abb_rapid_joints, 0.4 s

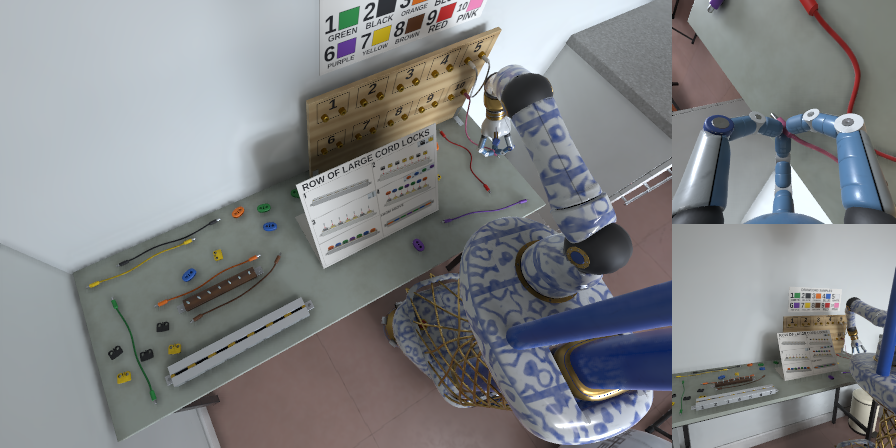R joints -10 69 -36 80 19 59 -53, 498 -164 33, -38 -22 -90, 78 45 -44, 8, tips 0 -11 130, 12 5 132, -11 5 132. Torso joints 586. Base. Camera -18 605 1016, 38 -16 -91, -29 -96 4
MoveAbsJ [-10.5,68.7,-35.7,79.6,19.0,59.4,-53.3], vmax, fine, tool0;
g_MoveTo 7.8;
Set_thumb [0.0,-10.6,130.4];
Set_index [12.0,4.7,132.1];
Set_middle [-11.2,5.1,132.1];
Set_torso [585.6];
Set_base [0.0,0.0,0.0];

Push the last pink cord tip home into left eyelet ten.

MoveAbsJ [-10.2,66.3,-35.2,82.0,19.7,57.3,-54.6], vmax, fine, tool0;
g_MoveTo 0.0;
Set_thumb [0.0,-8.8,129.5];
Set_index [3.5,2.4,126.6];
Set_middle [-2.7,2.1,126.0];
Set_base [0.2,0.1,0.0];
